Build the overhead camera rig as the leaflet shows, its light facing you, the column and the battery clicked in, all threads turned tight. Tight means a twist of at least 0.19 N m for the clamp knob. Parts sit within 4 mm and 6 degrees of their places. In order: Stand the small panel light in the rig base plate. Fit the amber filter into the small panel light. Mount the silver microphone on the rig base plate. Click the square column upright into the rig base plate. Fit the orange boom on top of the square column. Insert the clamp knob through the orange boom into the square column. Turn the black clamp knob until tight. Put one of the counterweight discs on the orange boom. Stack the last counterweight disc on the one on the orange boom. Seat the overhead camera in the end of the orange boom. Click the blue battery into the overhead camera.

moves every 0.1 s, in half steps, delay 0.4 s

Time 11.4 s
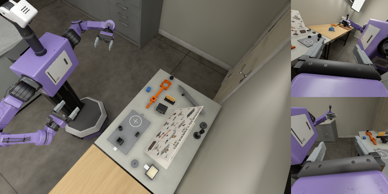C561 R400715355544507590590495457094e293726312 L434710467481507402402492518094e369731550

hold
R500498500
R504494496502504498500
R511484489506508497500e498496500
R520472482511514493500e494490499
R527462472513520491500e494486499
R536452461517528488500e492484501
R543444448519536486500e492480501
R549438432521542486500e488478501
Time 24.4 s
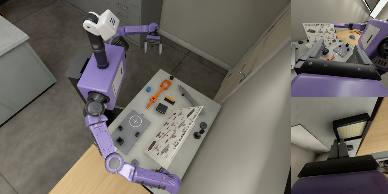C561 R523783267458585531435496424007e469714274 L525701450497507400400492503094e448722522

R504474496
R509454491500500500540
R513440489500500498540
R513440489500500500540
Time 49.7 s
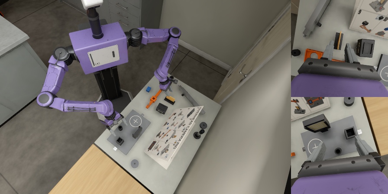C561 R471762331538584461429499429094e366712360 L561761402542588479445507417037e564698492

L515530491
L507514495
hold
hold
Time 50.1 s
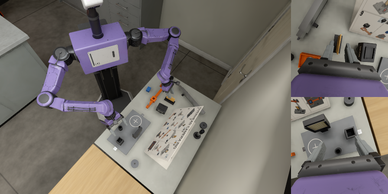C561 R471762331538584461429499429094e366712360 L565768400539588474445500417037e564698493

L500500500500500500463
hold
L500500500
hold
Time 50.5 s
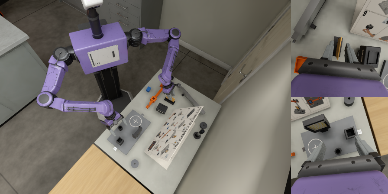C561 R470762331538584461429499429094e366712360 L567771399539588474445500417037e564699492

hold
hold
L500476500
L498448498500502502500
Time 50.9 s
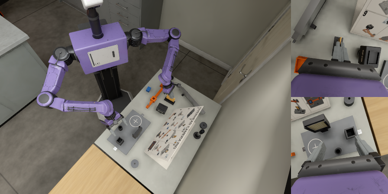C561 R471762331538584461429499429094e366712360 L567772399539588474445500417002e564699492

L489416489500506500500
L478400478500514500500
L460406460500526500500
L447420445500536500500
Re502500500 L438436434500542500500e507504452
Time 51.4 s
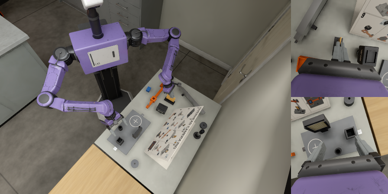C561 R471762331538584461429499429094e366712360 L567768399539588474444500417002e564698493

L436444434500542500500
L434450433500542500500
L434454435498542500500
L434458435498544500500
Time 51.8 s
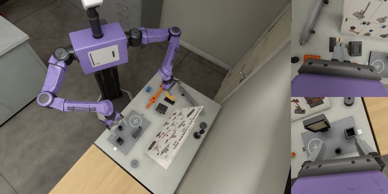C561 R470762331538584461429499429094e366712360 L563752394535588470435500424002e565696490

L434464435500544502500
L434468435500544502500
L434472435500542500500
L434476437498542500500e490504437
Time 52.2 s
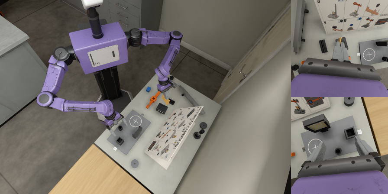C561 R471762331538584461429499429094e366712360 L551742381526588462417500444002e566697480

L434478437498542500500
L434482437498542502500
L434484437498542500500
L433490439500544500500
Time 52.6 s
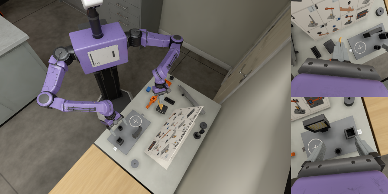C561 R471762331538584461429499429094e366712360 L537734368513589455404500473002e565696468

L433494439500544500500
L433498439500542500500
L433502439498542500500
L433506439498542502500e462514436
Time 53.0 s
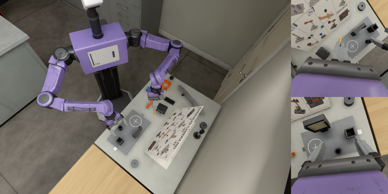C561 R471762331538584461429499429094e366713360 L525731356500588453400500500002e562696455

L433512439498542502500
L435520442498542502500
L439528446498540500500
L450540457498532500500
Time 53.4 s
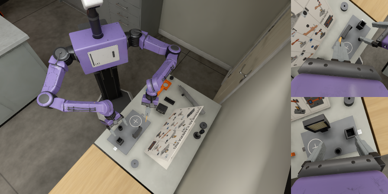C561 R471762331538584461429499429094e366713360 L512731344487589456404500527002e557696442

L465550469500522500500
L483548484500512500500
L494536495
L500520500
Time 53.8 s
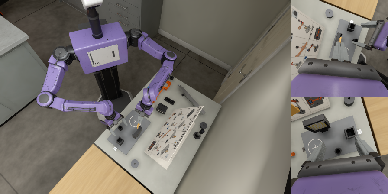C561 R470762331538584461429499429094e366712360 L500734333475588460415500553002e549698430

hold
hold
L500500500
hold
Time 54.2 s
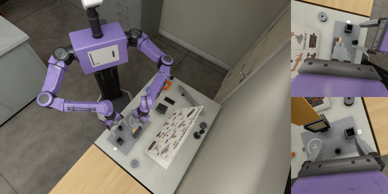C561 R470762331538584461429499429094e366712360 L496742329471588463421500561002e544701426

hold
hold
L500500500
L500502498
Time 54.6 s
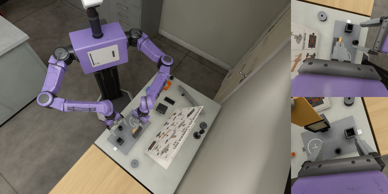C561 R470762331538584461429499429094e366712360 L495743329471588463421500561002e544702426

L500506496
L500506496
L500508498
L500508498500500498500
L500512500
L500512500
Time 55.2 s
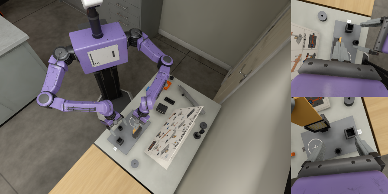C561 R470762331538584461429499429094e366712360 L496744328471588463421500561002e544702426

L500512500
L500512500
L500512502
L500512502
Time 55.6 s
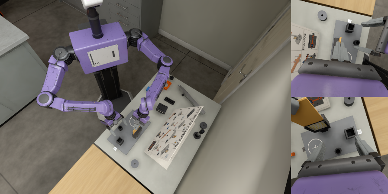C561 R471762331538584461429499429094e366712360 L496745328472588463421500561002e543702425

L500510500
L500512500
L500512500
L500512502
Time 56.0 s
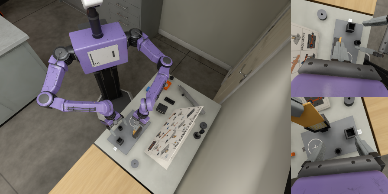C561 R471762331538584461429499429094e366712360 L496748328472589463421500561002e543704426

L500512502
L500512502
L500512500
L500512500
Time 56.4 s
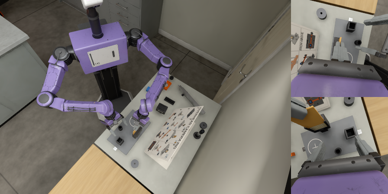C561 R470762331538584461429499429094e366712360 L496750328472589463421500561002e543705426

L500512500
L500512502
L500510502
L500512502500500502500
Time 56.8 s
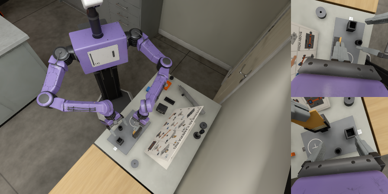C561 R470762331538584461429499429094e366712360 L496752328472589463421500561002e543706426

L500512502
L500512500
L500512500
L500512500
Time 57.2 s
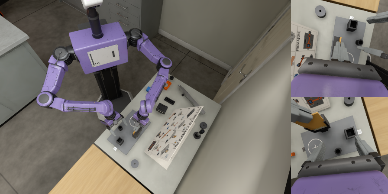C561 R470762331538584461429499429094e366712360 L496755328472589463421500561002e543707426

L500512502
L500512502
L500512502
L500512500
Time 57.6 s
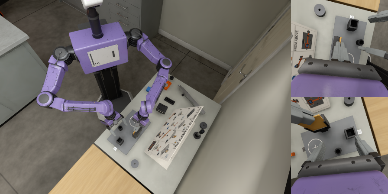C561 R471762331538584461429499429094e366712360 L496757328471588463421499561002e543708426

L500510500
hold
hold
L502502500498500500521
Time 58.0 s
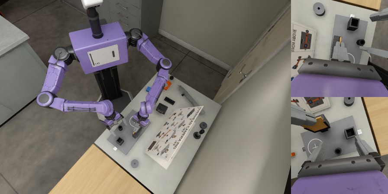C561 R470762331538584461429499429094e366712360 L496759328471588463421500561002e543709427

hold
hold
hold
hold
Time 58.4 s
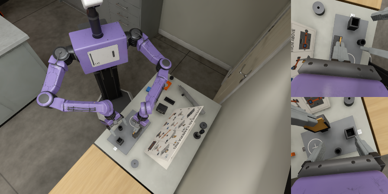C561 R470762331538584461429499429094e366712360 L496760328471588463421500561002e543709427

hold
hold
R498500502502500500500 L500496502
R487494511 L505478509
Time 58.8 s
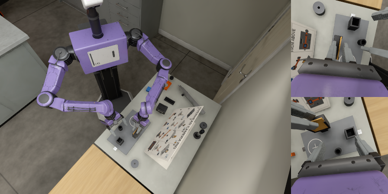C561 R471762331538584461429499429094e366712360 L496761328471588462421500561023e543710427

R476488524502502500500 L514454519500498500500
R460480536502502502500 L526430539500492500500
R451478546504502502500 L537418556500484500500
R454478544504502502500 L542428566500474500500
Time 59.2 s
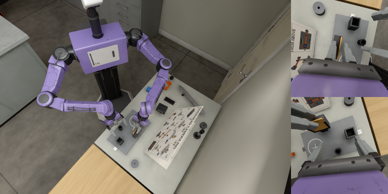C561 R470762331538584461429499429094e366712360 L496760328471588462421500561023e543710427

R462482537504502502500 L544444568500466500500
R473486526 L541458570502460500500
R483492514 L542464568502458500500e536488562
R491496507 L542466568500456500500
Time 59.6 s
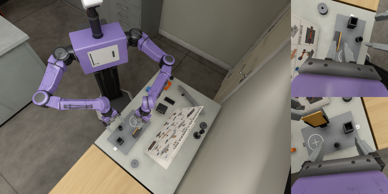C561 R464759336537585462428500430094e360710361 L500750334473588461418500557023e549705433

L542468568500456500500
L542466568500456500500
L542466568500458500500
L542466568500458500500
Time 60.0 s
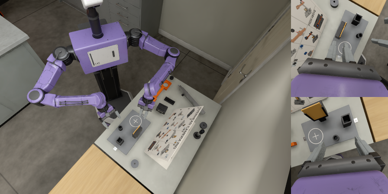C561 R458756341536586463428500431094e354708363 L507741346481588456408500540023e558700445

L540468566500460500500
L534472560502464500500
L527476549502470500500
L521482534502478500500
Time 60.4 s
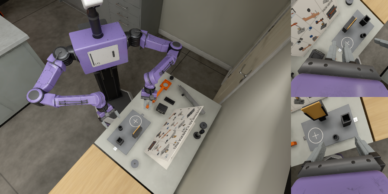C561 R458756342535586463428500431094e354708363 L515734360496587452400501510023e563698456

L514490521500486500500
L507494511
hold
hold
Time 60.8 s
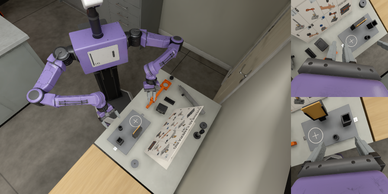C561 R458756342535586463428500431094e354708363 L522728371507587452401500486023e565694466

hold
hold
B507500498
B520500496
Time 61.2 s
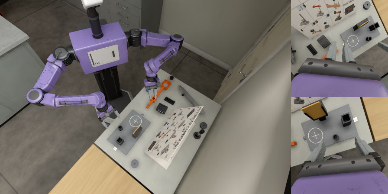C561 R458756342535586463428500431094e354708363 L523727374510587452402500480023e565694468

B535500492
B547500489
B555499487
B560499486
B561499487
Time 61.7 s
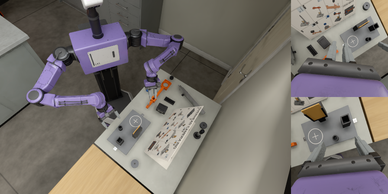C561 R458755341535586463428500431094e355708360 L523726373510587452402500481023e567693464

B559499488
B552499489
R500500502 L500500502 B542500491
B530500495
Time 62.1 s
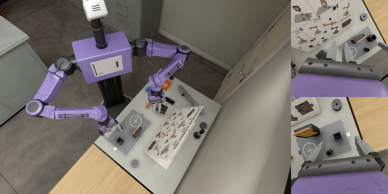C561 R462756316534586462425500434094e359708342 L529727346508587452401500484023e575694439

R497496508500500500500 B516500496
R497494510
hold
hold
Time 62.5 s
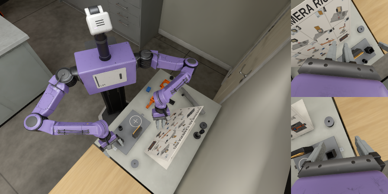C561 R466757294533586461423500436094e363708324 L533727321506588452401500488023e582694413

hold
hold
L523490488500504500539
L546474482498506498500
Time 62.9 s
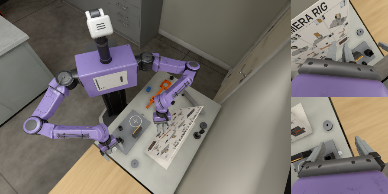C561 R466756291532586461422501437094e364708320 L534727318506587452401500488023e583694408

L575458475498510498500
L594452467498514498500
L608452462496518498500
L614458463496520500500
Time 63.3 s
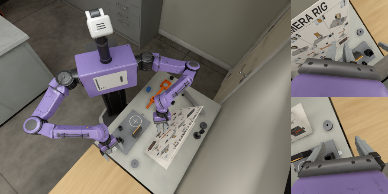C561 R466756291532586461422501437094e364708320 L535727317506587452401500489040e583693409

L617466471494524499500
L619476479494526499500
L620494489492530499500
L619512499492532501500
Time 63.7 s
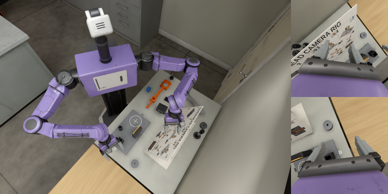C561 R466756291532586461422500437094e364708320 L551719312503587450400502497062e584692413

L613534515492534501500
L606550528492534501500
L596564541494532501500
L588570551494530501500
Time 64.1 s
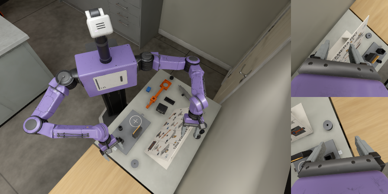C561 R466756291532586461422500437094e364708320 L573714308494585448401502514062e584691416

L579576556496528502500
L573580559498526504500
L568584563500524504500
L562584564500522502500
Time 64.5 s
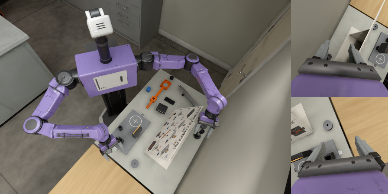C561 R466756291532586461422500437094e364708320 L593722312481582446406501535062e585693422

L553576559500518500500
L541562550500514500500
L529544535500510502500
L518528524
